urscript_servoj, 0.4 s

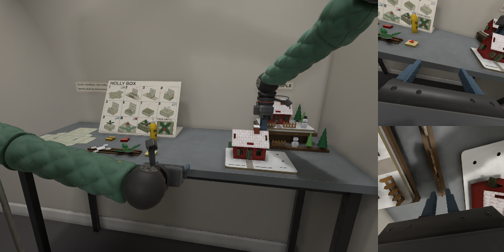R joints 65 53 -91 68 83 -65 106, 839 -562 70, -1 0 -100, -100 -1 1, 22. L joints 30 4 -97 91 -46 -93 98, 518 -248 37, 97 1 -26, 1 -100 0, 92. Torso joints 928. Base. Camera -32 -415 334, 94 19 -28, 20 -98 0
servoj([1.1319, 0.9250, -1.5943, 1.1910, 1.4489, -1.1260, 1.8587]) # right
rq_move(203) # right
servoj([0.5155, 0.0751, -1.7003, 1.5874, -0.8042, -1.6319, 1.7110]) # left
rq_move(41) # left
set_torso([0.928])
set_base([0.000, 0.000, 0.0000])

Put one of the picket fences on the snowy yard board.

servoj([1.1185, 0.9165, -1.5915, 1.1746, 1.4447, -1.1099, 1.8531]) # right
servoj([0.5158, 0.0749, -1.6998, 1.5862, -0.8034, -1.6309, 1.7112]) # left
set_base([0.000, 0.000, 0.0004])
